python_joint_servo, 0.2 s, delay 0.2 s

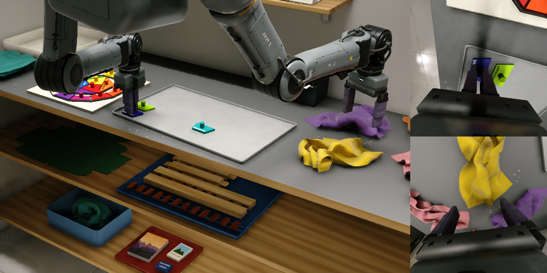R joints 32 -1 -1 64 3 -96 7, 607 -236 124, 0 0 -100, 15 99 0, 94. L joints -19 -10 27 110 0 -89 -104, 274 374 27, 0 0 -100, 96 27 0, 13. Torso joints 557. Base. Camera -629 -980 768, 59 66 -46, 75 -66 2
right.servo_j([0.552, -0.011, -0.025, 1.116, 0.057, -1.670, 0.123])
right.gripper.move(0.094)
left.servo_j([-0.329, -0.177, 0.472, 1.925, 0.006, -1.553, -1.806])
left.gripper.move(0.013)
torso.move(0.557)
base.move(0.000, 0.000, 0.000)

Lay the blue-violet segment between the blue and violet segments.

left.servo_j([-0.331, -0.178, 0.474, 1.984, 0.021, -1.609, -1.777])
left.gripper.move(0.000)
